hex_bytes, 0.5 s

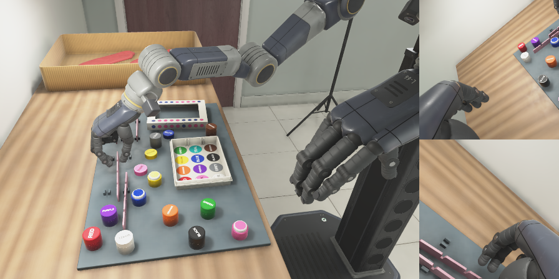R -201 459 573, 0 100 0, -97 0 -23, 14, tips 15 33 124, 24 61 125, 6 61 125, -10 40 66, -21 39 59. L 170 253 292, 0 100 0, 99 0 17, 96, tips 15 12 123, 21 -106 124, 4 -106 125, -13 -107 122, -28 -104 102. Base. Camera 513, 1 57 82, 100 -3 0

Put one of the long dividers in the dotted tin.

7FF80B912800800800E5A7FF8447FF7F67CD8068007CA7FF800800800800800800800800800800800800000800800800800800800800800800800800800800800800800800800
